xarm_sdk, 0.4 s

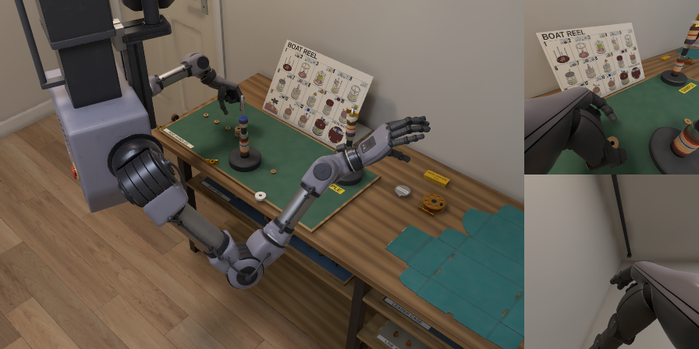R 684 -318 495, 92 -36 -18, 16 -9 98, 96, tips 15 -12 123, 26 105 124, 5 106 125, -16 106 122, -40 102 103. L 533 481 146, -3 -51 -86, -99 -10 9, 29, tips 15 -16 124, 23 -76 126, 5 -43 74, -11 -40 66, -27 -38 59. Base. Camera -134 -1170 1369, 32 68 -66, 90 -44 -1
right.set_servo_cartesian([684.2, -317.9, 495.0, 100.6, -1.2, 68.4])
right.set_gripper_position(850)
right.move_thumb(15.0, -12.1, 123.1)
right.move_index(25.9, 105.5, 124.4)
right.move_middle(5.0, 106.4, 125.3)
right.move_ring(-16.1, 106.2, 121.7)
right.move_little(-39.7, 102.0, 103.2)
left.set_servo_cartesian([533.2, 481.4, 146.3, 173.9, -30.0, -81.5])
left.set_gripper_position(253)
left.move_thumb(15.0, -16.3, 124.4)
left.move_index(23.1, -76.4, 125.5)
left.move_middle(5.0, -43.4, 74.1)
left.move_ring(-11.3, -40.1, 65.7)
left.move_little(-27.1, -37.8, 59.0)
base.move(0.0, 0.0, 0.0)

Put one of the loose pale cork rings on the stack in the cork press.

right.set_servo_cartesian([684.4, -318.0, 495.1, 100.6, -1.2, 68.4])
right.move_index(25.9, 105.4, 124.4)
right.move_ring(-16.1, 106.2, 121.8)
left.set_servo_cartesian([540.1, 512.1, 94.4, 176.1, -29.4, -81.7])
left.set_gripper_position(252)
left.move_thumb(15.1, -16.7, 124.4)
left.move_index(22.7, -76.1, 125.5)
left.move_middle(5.0, -43.5, 73.5)
left.move_ring(-11.6, -39.7, 65.0)
left.move_little(-27.4, -37.7, 59.1)
base.move(0.0, -0.2, 0.0)
